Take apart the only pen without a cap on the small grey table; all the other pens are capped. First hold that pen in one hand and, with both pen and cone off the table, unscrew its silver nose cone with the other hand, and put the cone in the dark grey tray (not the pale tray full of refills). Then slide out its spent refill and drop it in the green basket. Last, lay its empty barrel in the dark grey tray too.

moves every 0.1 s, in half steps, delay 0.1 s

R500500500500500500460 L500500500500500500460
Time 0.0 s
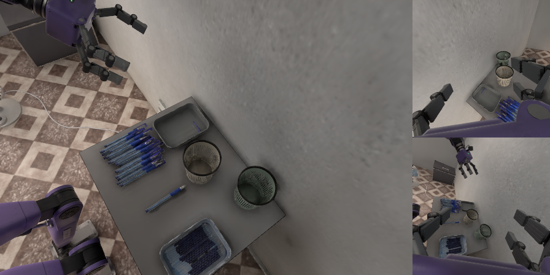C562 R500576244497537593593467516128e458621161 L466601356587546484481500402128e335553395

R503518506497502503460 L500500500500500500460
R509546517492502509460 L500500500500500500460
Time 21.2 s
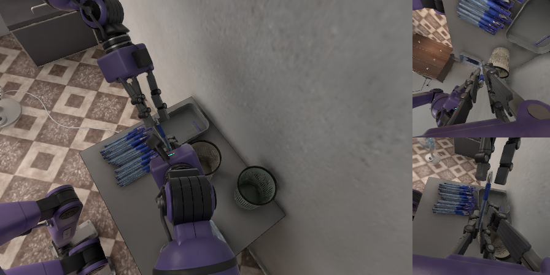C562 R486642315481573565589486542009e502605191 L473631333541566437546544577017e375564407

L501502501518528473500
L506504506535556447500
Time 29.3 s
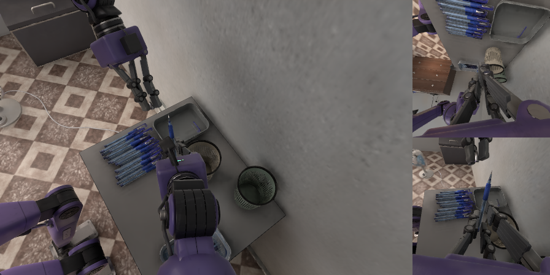C562 R490640312484569570598503520009e498604184 L470628341542573446567516573004e370560406

R528494480506546540500 L538558524565554463500
R531498480507544541500 L540564522565556465500
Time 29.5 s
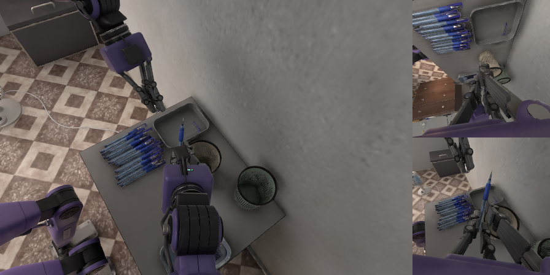C562 R493639309487565575598518502009e494604179 L474633344543578455581489558004e374562407

R531500480507542541500 L541568521566556470500e561524498
R531504480509540542500 L540566519568554474500
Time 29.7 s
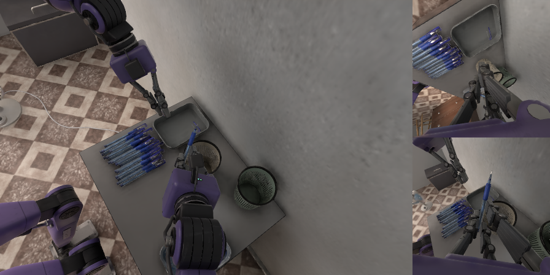C562 R496639307490561579593533486009e490606175 L478640346545582465588466534004e380565407

R531506480510538541500 L537562519569552478500
R530510481510538541500 L531560517569552484500
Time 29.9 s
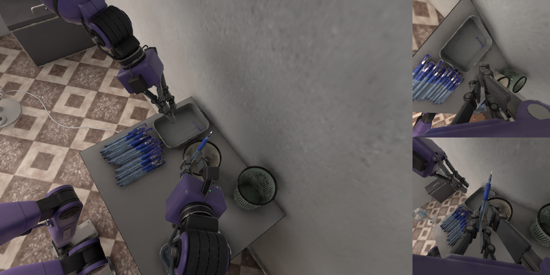C562 R499639305493557582584548474009e486608172 L483648348547585476588452505004e387568406

R531512480510536541500 L527556515569552487500
R532516481512532542500 L520556511571550491500e563530484
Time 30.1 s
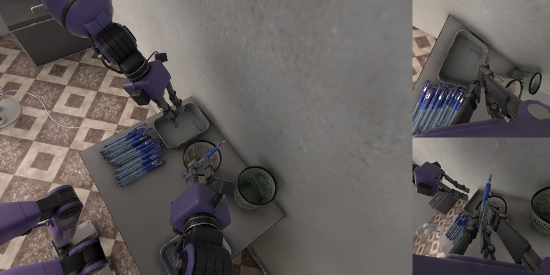C562 R503640303496553585570562465009e481611169 L487654350550586489582449474004e393572405

R532518481512530542500 L513554507569546495500e566528481
R531520483510528538500 L509550506558538498500e556532480
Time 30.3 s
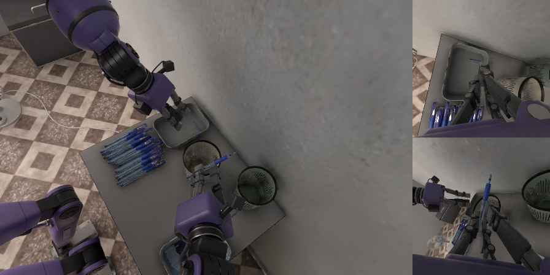C562 R506642300499549587554574460009e477614168 L489660351552585502573457447004e400575404

R530520484510526535500 L503548503541526501500e542532483
R524518487510522532500 L499544501521512501500e528528486
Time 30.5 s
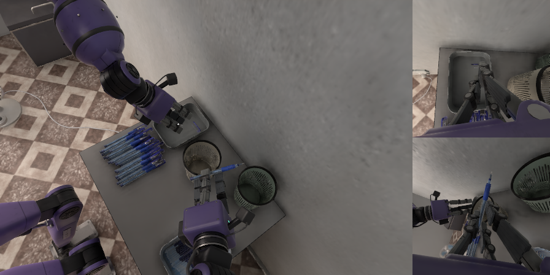C562 R510644298501545589538582458009e473617167 L490666352554583513563470428004e406578402

R521516487509518528500 L497538500
R517510491507512518500 L497528500501500501500
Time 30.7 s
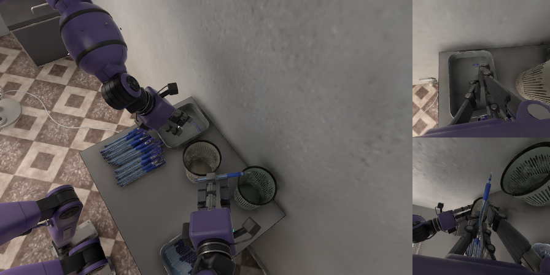C562 R513646297503542591523588459009e470620167 L490670352555582518559478422004e409581400

R510508496504508510500 L500516500
L500508500500500500500
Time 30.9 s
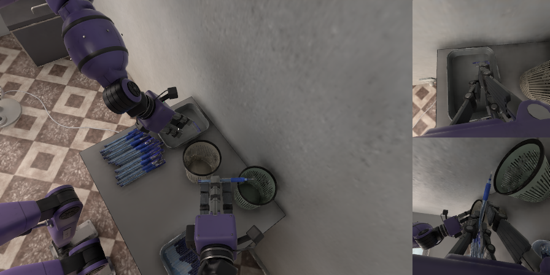C562 R514647296504539592514591461009e468622167 L490674352554582518558478422004e410584400

hold
R500500500499500501500
